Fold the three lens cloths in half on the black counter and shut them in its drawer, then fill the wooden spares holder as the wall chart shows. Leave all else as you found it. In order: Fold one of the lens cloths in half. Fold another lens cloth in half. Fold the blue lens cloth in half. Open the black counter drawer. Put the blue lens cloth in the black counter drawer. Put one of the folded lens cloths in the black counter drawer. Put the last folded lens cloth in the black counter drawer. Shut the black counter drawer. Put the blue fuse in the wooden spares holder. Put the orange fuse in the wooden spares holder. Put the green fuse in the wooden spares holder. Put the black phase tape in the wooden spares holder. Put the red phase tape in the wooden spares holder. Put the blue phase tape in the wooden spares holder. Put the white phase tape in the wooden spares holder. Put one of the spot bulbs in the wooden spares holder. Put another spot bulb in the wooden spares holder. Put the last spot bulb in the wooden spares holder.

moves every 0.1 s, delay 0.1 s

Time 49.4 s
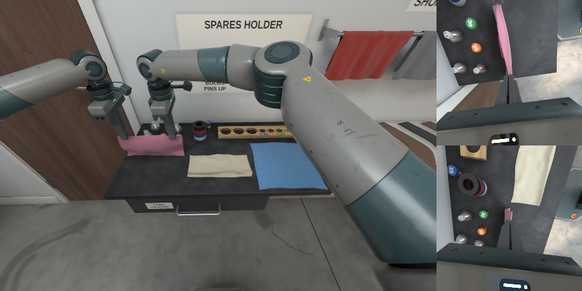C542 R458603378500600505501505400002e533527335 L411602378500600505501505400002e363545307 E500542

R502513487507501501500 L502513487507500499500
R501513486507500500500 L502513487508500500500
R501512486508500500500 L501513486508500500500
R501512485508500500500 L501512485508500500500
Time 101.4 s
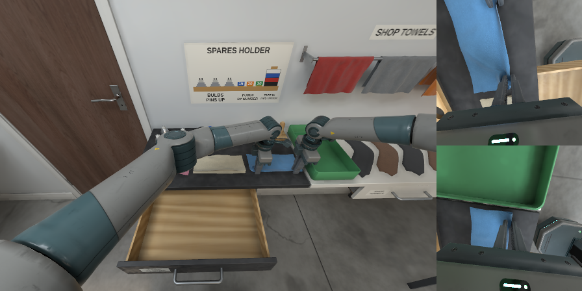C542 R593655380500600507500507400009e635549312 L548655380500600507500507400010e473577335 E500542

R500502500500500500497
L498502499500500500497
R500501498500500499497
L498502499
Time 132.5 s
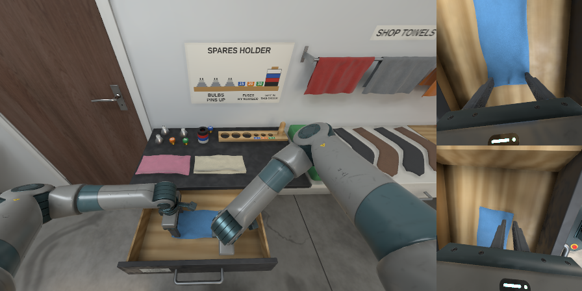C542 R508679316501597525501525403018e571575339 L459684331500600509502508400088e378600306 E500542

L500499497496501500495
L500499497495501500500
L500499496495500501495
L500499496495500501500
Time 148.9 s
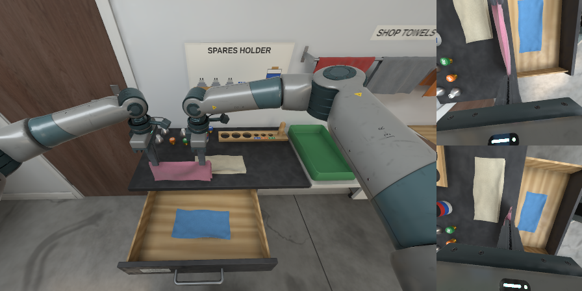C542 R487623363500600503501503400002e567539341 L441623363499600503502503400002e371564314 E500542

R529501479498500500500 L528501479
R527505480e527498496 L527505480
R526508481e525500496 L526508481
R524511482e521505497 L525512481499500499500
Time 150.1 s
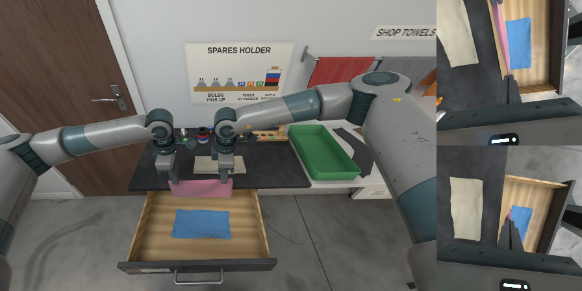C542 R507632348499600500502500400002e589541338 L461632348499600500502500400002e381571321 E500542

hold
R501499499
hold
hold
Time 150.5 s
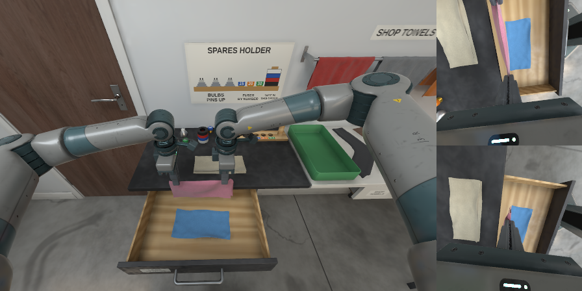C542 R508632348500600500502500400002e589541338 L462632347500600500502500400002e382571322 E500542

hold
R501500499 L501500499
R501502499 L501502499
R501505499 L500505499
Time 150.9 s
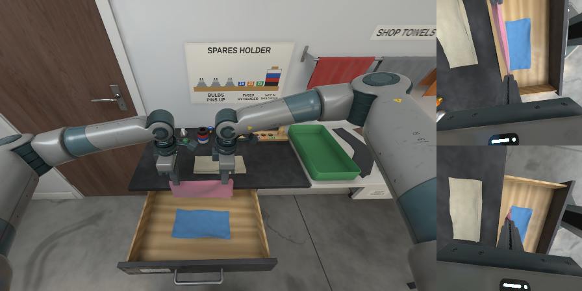C542 R508632348500600500502500400002e589541338 L462632347500600500502500400002e382571322 E500542

R500508499 L500508499
R500512499 L500512499
R500515499 L500515499
R500518499 L500518499
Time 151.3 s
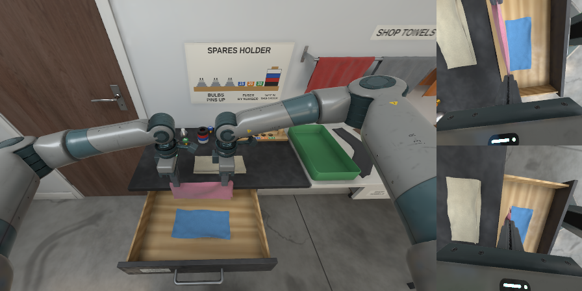C542 R508636348500600500502500400002e589543338 L462636347500600500502500400002e382573321 E500542

R500521498 L500520499
R500522499 L500522499
R500523498 L501523499
R501523499 L501523499
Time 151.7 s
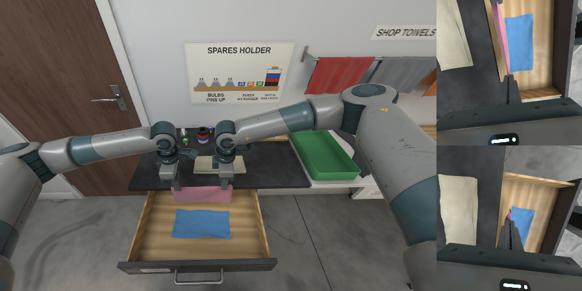C542 R508643348500600499502499400002e588548338 L461643348500600500502500400002e382576320 E500542

R501523499 L500523498
R501523499 L500522499
R500522498501499500500 L501521498
R500521497 L501521498502500500500
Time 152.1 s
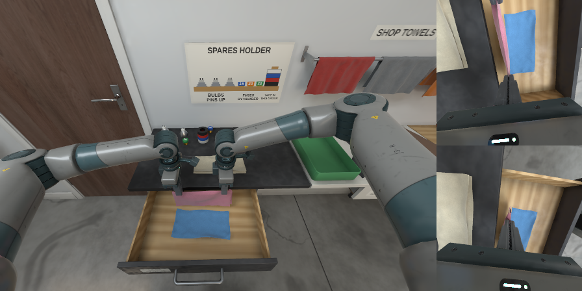C542 R508651348500600499502499400002e587553339 L461651347499600500502500400002e382581319 E500542

R500520496502500500500e494511501 L501520497
R501520493503500500500 L501520493503500500500e498510495
R501519488504500500500 L500519488504500500500e497509494
R501518484504500500500 L501518485504500500500
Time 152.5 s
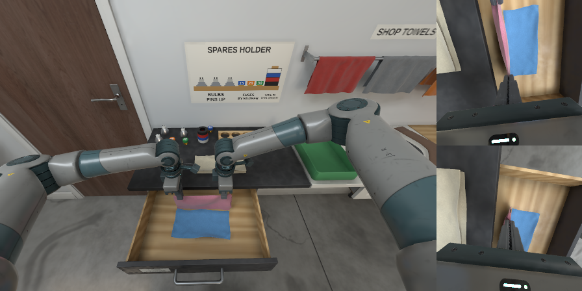C542 R508658347500600502502502400002e586557339 L462658346499600502502502400002e382585318 E500542

R501518483504500500500 L501518483504500500500
R501517483505500500500 L501517483505500500500
R501516483505500501500 L500516483505500500500
R501516482505500501500 L501516482505500500500
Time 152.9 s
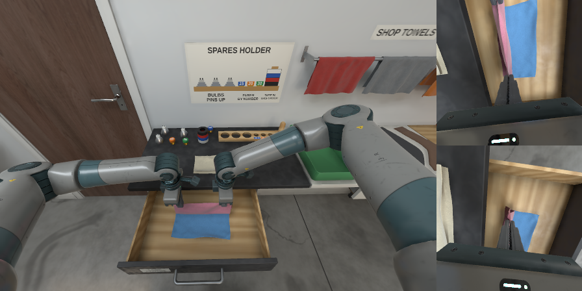C542 R508665342500600507502507400002e585561339 L462665341499600507502507400002e381588315 E500542

R501515482505500500500 L501515482505500500500
R501515482505500500500 L501515482506500500500
R500515481506500500500 L501514482506500500500
R501514482505500500500 L501514481505500500500
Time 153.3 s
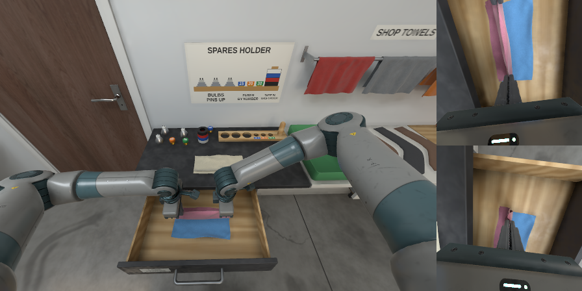C542 R508670336500599513502513401002e584566338 L462670335499599514502514401002e379593312 E500542

R501514481505500500500 L501513482505500500500
R501514482504500500500 L501514481504500500500
R501514481504500500500 L501514481504500500500
R501513481504500500500 L501514481504500500500
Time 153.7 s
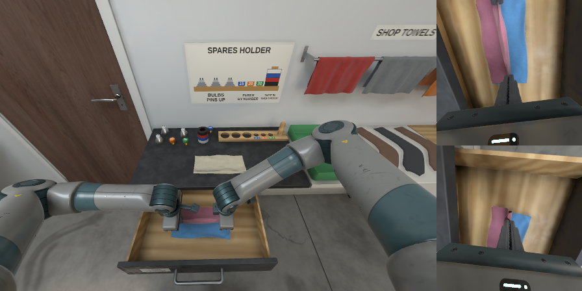C542 R508675330500598518502518402002e582572338 L462675329500598519502519402002e379598308 E500542

R501512482504500500500 L501512482504500500500
R501511483504500500500 L501511483504500500500
R501509486504500501500 L500509486503500500500
R500507488 L500507488503500500500
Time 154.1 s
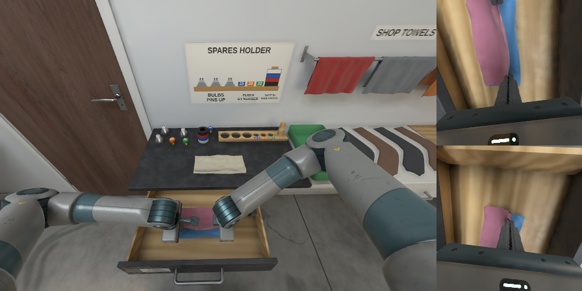C542 R508680324500597523502523403002e581579337 L462680323500597524502524403002e379603305 E500542

R501506491502500500500 L500505490
R501504492 L501504492
R501503494501500500500e496502500
L501501497
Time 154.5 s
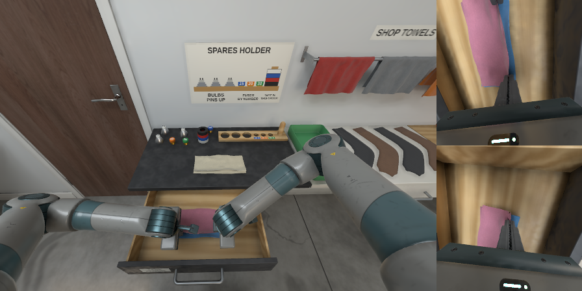C542 R508682321500597525502525403002e580583336 L462682320500597526502526403002e378606303 E500542

hold
hold
hold
R500499500500500500516 L500499500501500501516
hold
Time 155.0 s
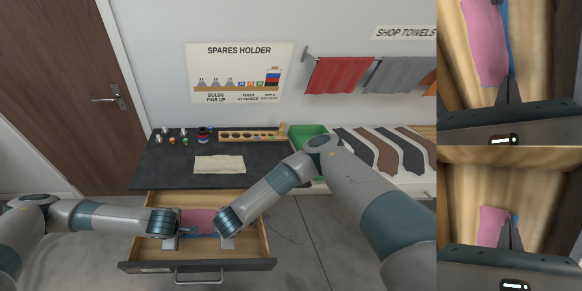C542 R508682320499597525502525403002e579582336 L462682320500597526502526403002e379606302 E500542

L501499499
L501499499500500500500
hold
hold
hold
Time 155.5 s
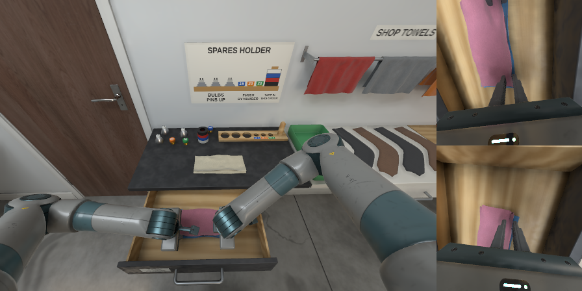C542 R508682321499597525502525403018e579582336 L462682320499597526502526403018e379606303 E500542

R501498498 L500498498
R501497497 L500497497
R501495496 L501495496
R500494495 L501494495
R500494494 L501494495
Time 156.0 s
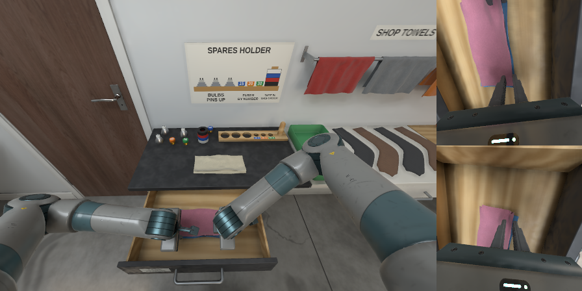C542 R508681320499597525502525403018e579582336 L462681319499597526502526403018e379606302 E500542

R500494494 L500493494
R501494494 L500493494
R501493494 L500493494
R501494495 L501494495
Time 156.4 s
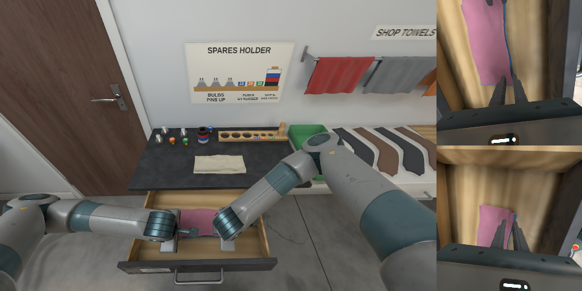C542 R508679318499597525502525403018e579582336 L462679318499597526502526403018e379606302 E500542

R501495496
L501497498
hold
hold
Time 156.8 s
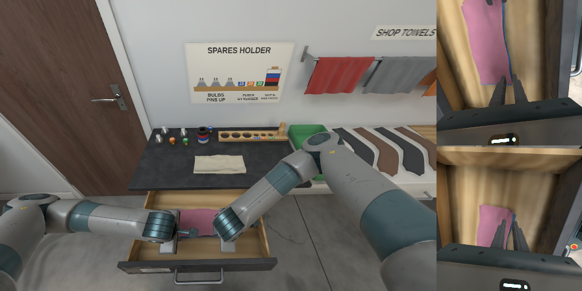C542 R509678317499597525502525403018e578581336 L462678317499597526502526403018e379606303 E500542

hold
R500496500500500500513 L500495500500500500513
R501491501 L501491501499500500500
R501482505498500500500 L501482505498500500500
R502474509497500500500 L502474509496501500500e500480514
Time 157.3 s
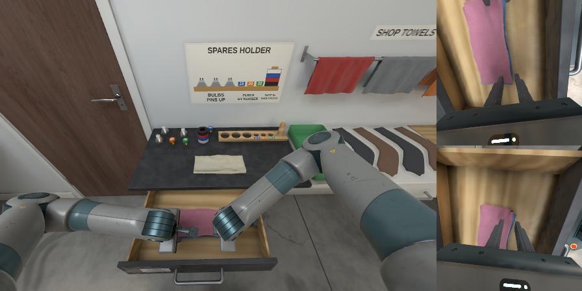C542 R509676317500597525502525403031e578580337 L462676317499597525502525403031e378605303 E500542

R503466514495500500500 L503465514495501500500e500473519
R505461518495500500500 L504460518494500500500e501469522
R506460522494501500500 L505459522494500500500
R507461525494501500500 L506461525493500500500
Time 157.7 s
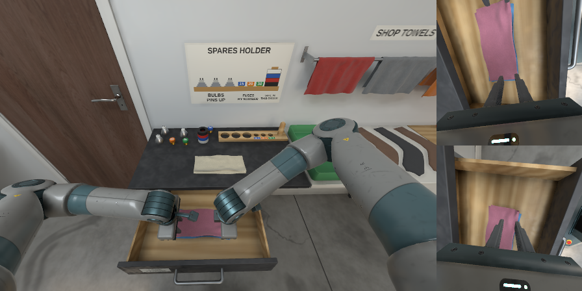C542 R509665323499598520502520402031e582571338 L463665322500598520502520402031e379598308 E500542

R508465528494501500500 L507465528494500500500
R509469531495500500500e520465498 L509469531495500500500
R511472535496500500500 L511472535496501500500
R512473539496501500500 L512473539496501500500
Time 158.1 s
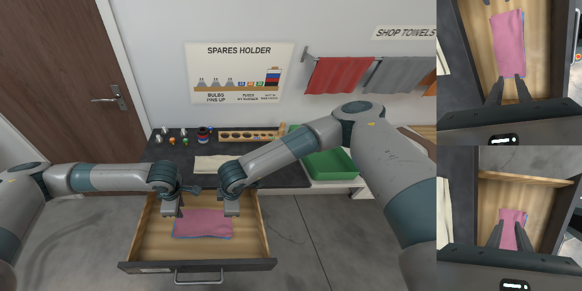C542 R512654333500599513502513401031e589558338 L465654332500599513501513401031e381588315 E500542

R514476543496501500500 L514475543496501500500
R515478545496501500500 L515478545497501500500
R515482546 L516482546497501500500
R515486546497501500500 L516486546497501500500
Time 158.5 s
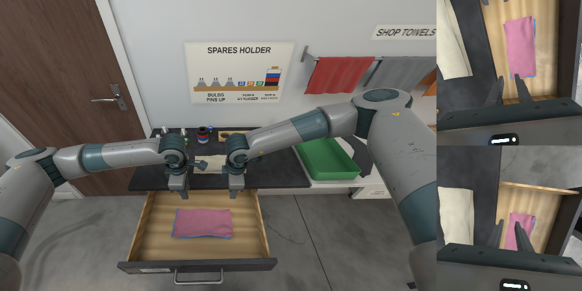C542 R517646347500600508500508400031e595549336 L470646347500600508500508400031e386582322 E500542

R515492546e505496498 L515492546
R515498545e503500499 L514498545
R514504545500500500500e498506501 L514504544
R514508543e496510502 L514508543
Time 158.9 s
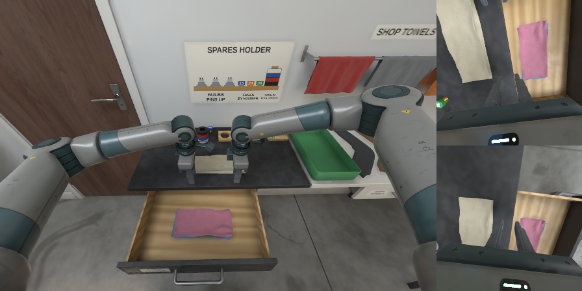C542 R522644363500600505500505400031e598547335 L475644363500600505499505400031e395579328 E500542

R512511539e495511502 L512511539
R511512533 L510512533
R507510523 L507510524
R505507515 L505507516
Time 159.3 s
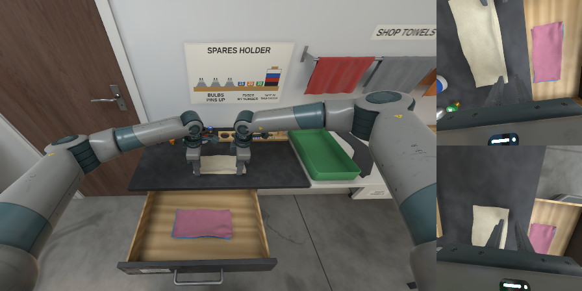C542 R526648376500600505500505400031e597550335 L479648376500600505499505400031e403579331 E500542

R502503508
hold
L500500500
R500499499500500500500
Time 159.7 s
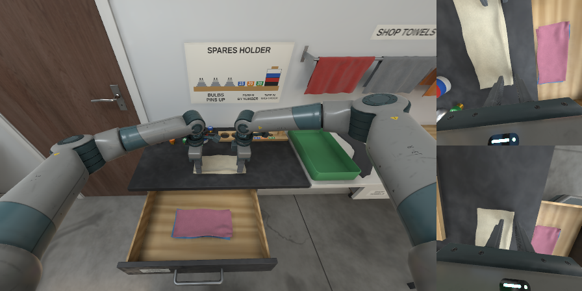C542 R526649379500600506500506400031e596552336 L480649379500600505499505400031e406580332 E500542

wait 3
R500500499 L500500499
R500501499 L500501499
R500504499 L500503499
R500505498 L500505499
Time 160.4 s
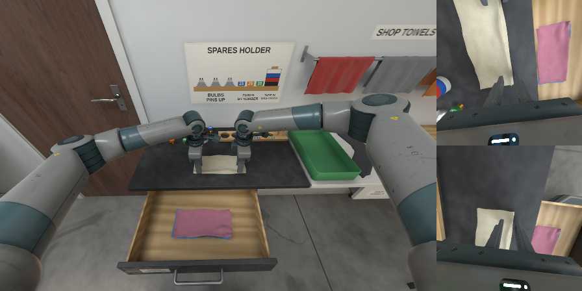C542 R526650379500600505500505400031e596552336 L480650379500600506499506400031e406580332 E500542

R500506498 L500506499
R500506498 L500507499499499500500
R500507499 L500507499
R500507499 L499507499
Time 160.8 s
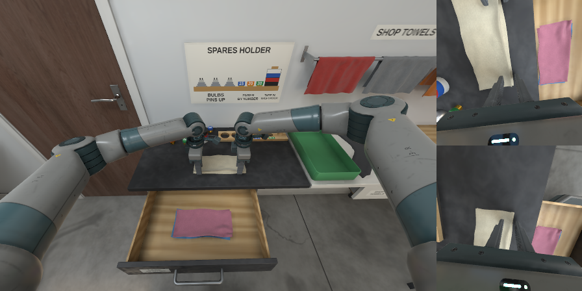C542 R526652379500600505500505400031e596554336 L480652379500600505500505400031e406581332 E500542

R500505499 L499505499
R500503499 L500503499
R500501499 L500501499
hold
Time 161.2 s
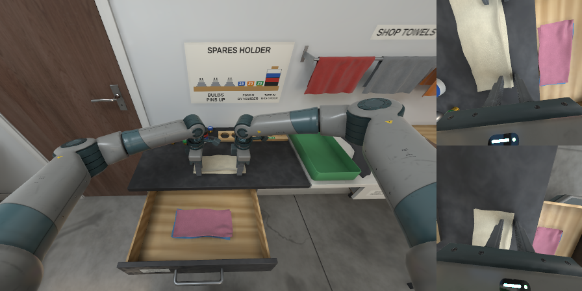C542 R526654379500600505500505400031e595555336 L479654379500600505500505400031e407582331 E500542

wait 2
R499500499 L500500499
hold
R500501499 L500501499
R500502499 L500501499
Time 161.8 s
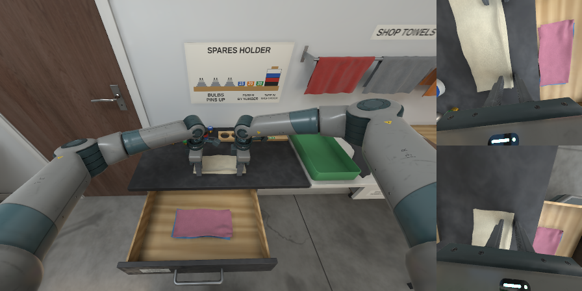C542 R526654379500600505500505400031e595555336 L479654379500600505500505400031e407583331 E500542

R500502499 L500501499
R500502499 L500501499
R500502499
hold
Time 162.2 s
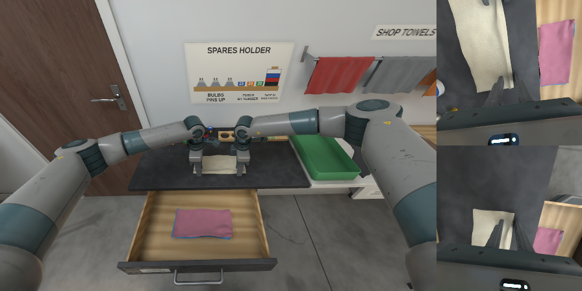C542 R526655379500600505500505400031e595556336 L479655379500600505500505400031e407583332 E500542

hold
hold
R500502499500500500496 L500500499500500500496
hold
R500501499500500500496 L500500499500500500496
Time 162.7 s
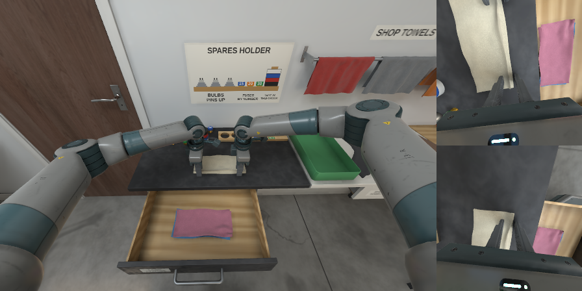C542 R526655379500600505500505400028e595556336 L479655379500600505500505400028e407583332 E500542

hold
R500501498500500500496 L500501498500500500496
hold
R500501498500500500496 L500500498500500500496
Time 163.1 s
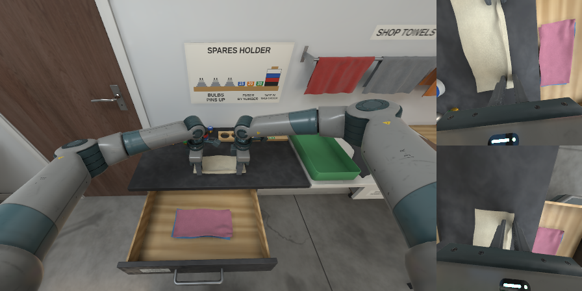C542 R526655380500600506500506400020e595556336 L479655379500600505500505400020e407583332 E500542

hold
R501502498500500500496 L500501499499500500496
hold
R501502499500500500497 L499501500500500500497
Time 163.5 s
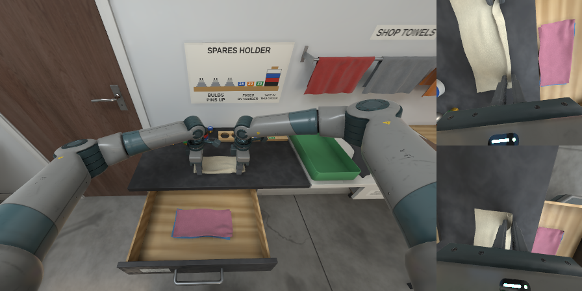C542 R526655379500600506500506400013e595556336 L480655379500600505500505400013e407583332 E500542

hold
R500502500499500500497 L499501500500500500497
hold
R501502500500500500497 L499501500500500500497
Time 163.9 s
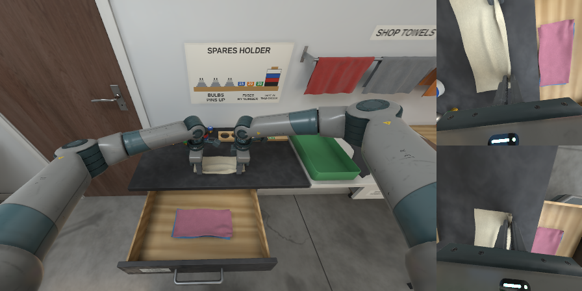C542 R526655379500600506500506400009e595556337 L480655379500600505500505400008e407583332 E500542

hold
R501502499
hold
hold
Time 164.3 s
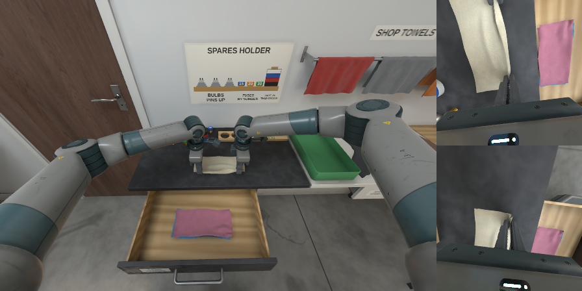C542 R526655379500600506500506400008e595556337 L480655379500600505500505400004e407583332 E500542

hold
R501500500 L499500501
R501497500 L499497502
R501492502 L500492503
R500487503500500500497 L500486504
R500479504 L500479504501500500497
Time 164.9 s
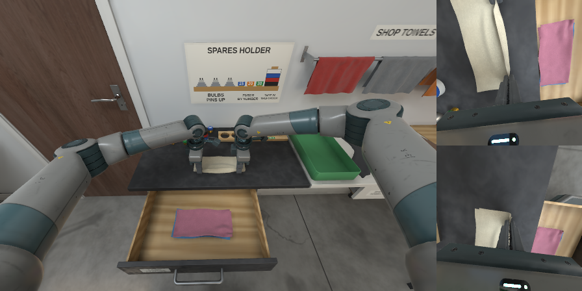C542 R526654379500600505500505400003e595555336 L479654379500600505500505400003e407582332 E500542

R500474504 L500474504
R500470504 L500470504
R500467503499500500506 L500466504500500500506
R499463503 L500463503
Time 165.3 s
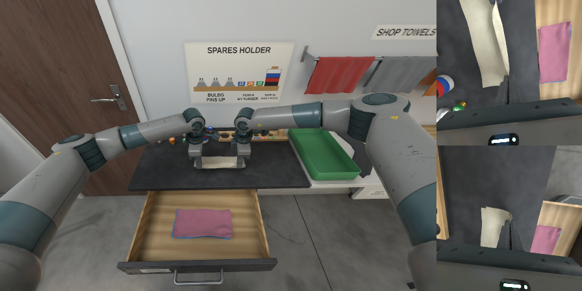C542 R526646381500600506500506400002e596551336 L479647381500600506500506400003e407579333 E500542

R499460502 L500460502
R499459501 L499459501
R498461500 L498461500
R497469498 L498470499
